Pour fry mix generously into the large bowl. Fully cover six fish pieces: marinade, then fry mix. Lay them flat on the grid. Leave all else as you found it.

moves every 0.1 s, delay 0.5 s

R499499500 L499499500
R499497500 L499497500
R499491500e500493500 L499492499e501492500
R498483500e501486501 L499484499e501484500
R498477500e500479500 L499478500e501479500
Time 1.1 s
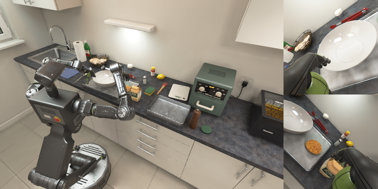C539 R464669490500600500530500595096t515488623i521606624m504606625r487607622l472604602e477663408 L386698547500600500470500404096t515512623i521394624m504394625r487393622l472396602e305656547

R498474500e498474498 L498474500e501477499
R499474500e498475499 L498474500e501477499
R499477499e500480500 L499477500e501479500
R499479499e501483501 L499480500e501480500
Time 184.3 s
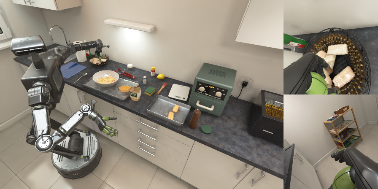C539 R458699414589542514515500401096t515488623i521606624m504606626r487607621l473601604e363694376 L379709669488595470530475408023t515480625i515427625m506456575r490460566l479461560e323658627

L502518497
L502520497
L501518497
L500515498
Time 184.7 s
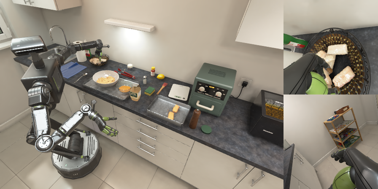C539 R458699414589543514515500401096t515488623i521606624m504606626r487607621l473601604e363694376 L379709669488595470530475408023t515480625i515427625m506456575r490460566l479461560e323658627

L499511499501500500500
L498506502506500502500
L497503504511500504500
L497504505515500506500
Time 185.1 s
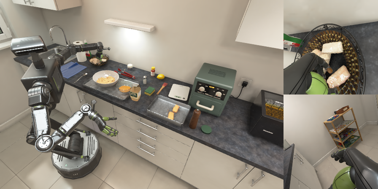C539 R458699414589543514515500401096t515488623i521606624m504606626r487607621l473601604e363694376 L380717669488595470530475408023t515480625i515427625m506456575r490460566l479461560e324660626

L498504505516500506500
L499503502511500504500i499498501
L499502500t501501500
L499501500501500500500t501502500
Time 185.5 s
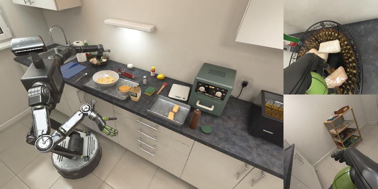C539 R458699414589542514515500401096t515488623i521606624m504606626r487607621l473601604e363694376 L380721669486596476531481407022t515479625i515428625m506456575r490460566l479461560e324661626

hold
Lt502502500
Lt502502500
Lt501490500i500506500
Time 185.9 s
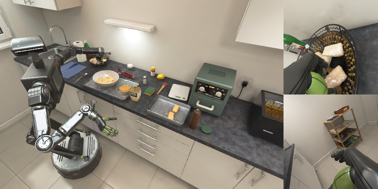C539 R458699414589543514515500401096t515488623i521606624m504606626r487607621l473601604e363694376 L379722672480598493531499405022t514479624i515427625m506456575r490460566l479461560e325662626

Lt501489501
Li500507499
Lt500496500i501508500
Lt500497499
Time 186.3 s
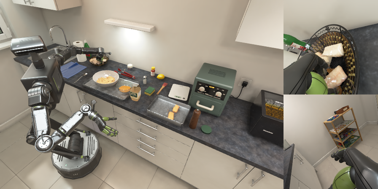C539 R458699414589543514515500401096t515488623i521606624m504606626r487607621l473601604e363694376 L379722672480598494531500405022t514479624i515427626m506457575r490460566l479461560e324662626

Li501506500
Lt501493498i501506498m500500499r500500499
Lt501488498i501511497m500500497r500500497l500500498
Lt502484496i502514496
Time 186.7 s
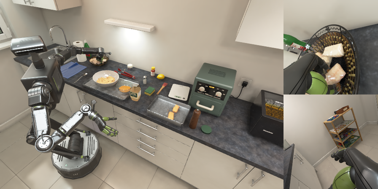C539 R458699414589543514515500401096t515488623i521606624m504606626r487607621l473601604e363694376 L379722672480598494531501405013t515471625i514430626m506457575r490460566l479461560e324662626

Lm500500497r500500497l501500497
Lm500500497r500500497l501499497
Lt501489497m500500497r500500497
Lt501492498i501507498m500500497r500500497l500500498
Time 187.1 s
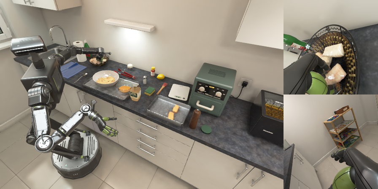C539 R458699414589543514515500401096t515488623i521606624m504606626r487607621l473601604e363694376 L379722672480598494531501405009t515470624i515434626m506456574r490460566l479461560e324662626

Lm500500497r500500497l500500498
Lt501495499i501504499m500500497l500500498
Lt500496499i500503499m500500497r499499499l500499498
L499497499t501495499m500500499r499498500l500499499
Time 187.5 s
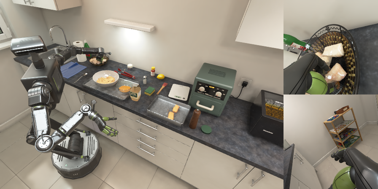C539 R458699414589543514515500401096t515488623i521606624m504606626r487607621l473601604e363694376 L379722672480598494531500405004t515466624i515438625m506456570r490460562l479460556e324662626

L499491499m500500501
L499481499t501493498i501507499m500500501l500500501
L499470499t501494498i501505499
L498462499t500495498
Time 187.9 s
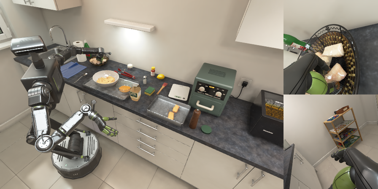C539 R458699414589543514515500401096t515488623i521606624m504606626r487607621l473601604e363694376 L379722672480598494531500405005t515467624i516437625m507456567r491460559l479460554e324662626

L498457499t500495499m500500501r500500501
L499458499
L500462499t501492498i501506498
L500472499i501507499m500500499r500500499
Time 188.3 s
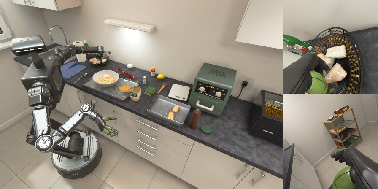C539 R458699414589543514515500401096t515488623i521606624m504606626r487607621l473601604e363694376 L379719672480598494531500405006t515467625i515436625m507456566r490458559l478459553e324661626

L499486499l501500499
Lt501492498i501507499m500499498r500499498
Lt500493498i500506498
Lt500494499i500505499m500499500
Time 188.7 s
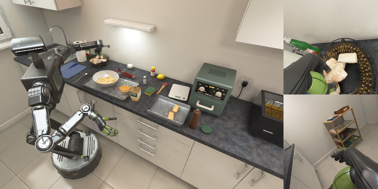C539 R458699414589543514515500401096t515488623i521606624m504606626r487607621l473601604e363694376 L379699672481598494531500405006t515468625i516437625m507456567r490458560l478459554e323658627

Lt500495499i500504499m500500502r500501501l500500501
Lt500496499i500503499m500501503r500501502l500501502
Lm500501503r500501503l500501503
Lm500501503r500501503
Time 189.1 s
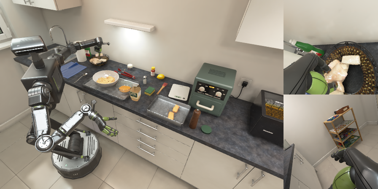C539 R458699414589543514515500401096t515488623i521606624m504606626r487607621l473601604e363694376 L379694672480598494531500405005t515467624i516437626m507456566r490458559l479459553e324657627

L499498492500506500500i500503500m500500503l501500502
L498498478500515500500t500496499r500500502
L496497465501523500500m499500502l501500502
L495497456501529500500r500500502
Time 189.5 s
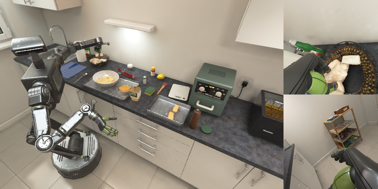C539 R458699414589543514515500401096t515488623i521606624m504606626r487607621l473601604e363694376 L379695672480598494531500405006t515468625i515436626m507456567r490459560l478460554e324657627

L495497452500532500500m500500502
L496498452499534500500
L496498453499534500500
L496498453500533500500
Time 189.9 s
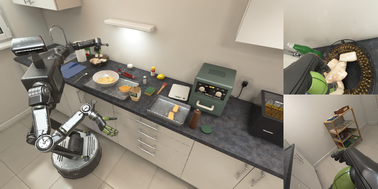C539 R458699414589543514515500401096t515488623i521606624m504606626r487607621l473601604e363694376 L379694666479598497516500401007t515468625i515435626m507457570r490459563l479460557e320656627

L496498455500531500500e473496494
L496498461499527500500e478498494
L497498473499519500500e485501496
L499499488e493500498
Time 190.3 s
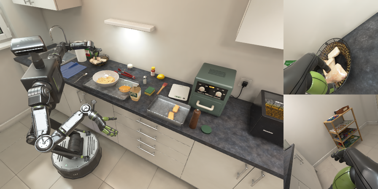C539 R458699414589542514515500401096t515488623i521606624m504606626r487607621l473601604e363694376 L377694646480598507468500405007t515468625i515435626m507457572r490459564l479460558e304654626

L500500498499502500500
hold
L500499500
hold
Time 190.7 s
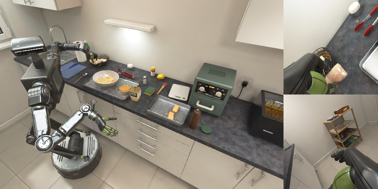C539 R458699414589542514515500401096t515488623i521606624m504606626r487607621l473601604e363694376 L375694630484598515433500425007t515468625i515435626m507457572r490459564l479460558e292652624

hold
hold
B501498500
B504493500
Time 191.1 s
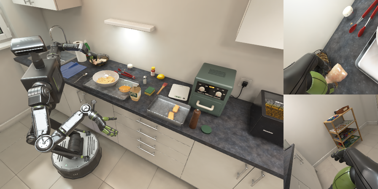C539 R458699414589543514515500401096t515488623i521606624m504606626r487607621l473601604e363694376 L375694627485598515428499431007t515468625i515435626m507457572r490459564l479460558e290651623

B509486500
L502498497501500500500 B514479500
B519472501
B523466501
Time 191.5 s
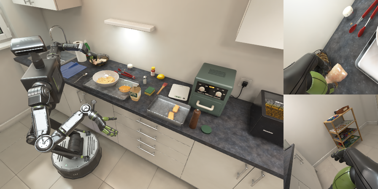C539 R458699414589542514515500401096t515488623i521606624m504606626r487607621l473601604e363694376 L375694627485598515428499431007t515468625i515435626m507457572r490459564l479460558e290651623

B527460500
B530455500
L501499500 B532451501
B534448501
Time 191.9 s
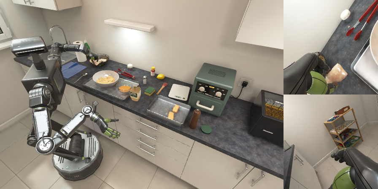C539 R463698409590542514515500401096t515488623i521606624m504606626r487607621l473601604e368694371 L380694621486598515428500431007t515468625i515435626m507457572r490459564l479460558e295651618

B536445500
B538443500
B538442501
B538443501
